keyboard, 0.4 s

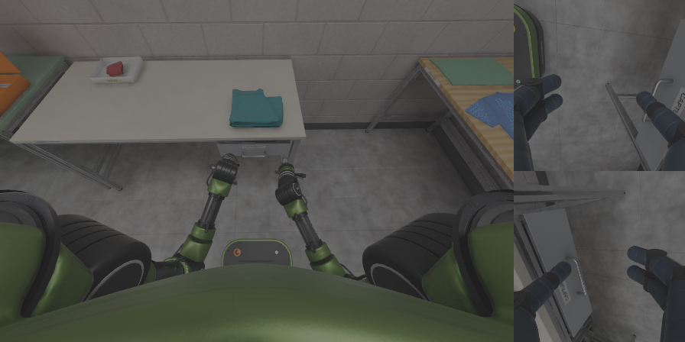R 127 748 392, 3 86 50, -6 50 -86, 60, tips 0 -39 145, 12 38 147, -12 38 147. L -116 743 384, -1 99 17, -5 -17 98, 80, tips 0 50 146, 12 -48 146, -12 -47 146. Base. Head 0 62. Camera 1545, 0 88 47, 100 0 0

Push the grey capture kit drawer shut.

esc
